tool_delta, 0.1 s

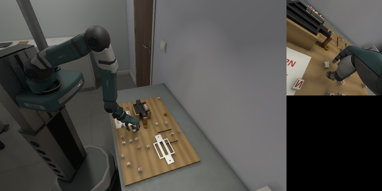R -62 721 575, 0 100 -3, 100 0 -5, 21, tips 15 22 124, 15 72 125, 6 44 74. Base. Camera 773, 0 61 79, 100 -1 0

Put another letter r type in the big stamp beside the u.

R501501500499513519495t501503500i500496500m500500500 B500500500
